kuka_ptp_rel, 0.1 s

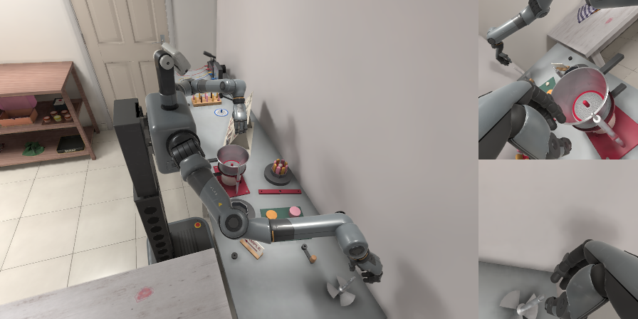R joints 20 69 -1 66 55 -63 16, 566 -702 208, 0 1 -100, 86 -51 0, 22, tips 17 28 123, 25 66 124, 6 66 124, -14 66 121. L joints 31 65 -18 139 103 -79 -27, 387 100 269, 1 -1 -100, 10 99 -1, 22, tips 17 -28 123, 25 -66 125, 6 -66 124, -14 -66 121. Torso joints 741. Base. Camera -8 -861 1023, 30 67 -68, 94 -34 8

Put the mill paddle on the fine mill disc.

R: PTP_REL {A1 0.19, A2 -0.59, A3 -0.37, A4 -1.08, A5 -0.14, A6 0.94, A7 -0.56}
L: PTP_REL {A1 -3.56, A2 2.50, A3 4.58, A4 -0.08, A5 0.86, A6 1.08, A7 1.03}
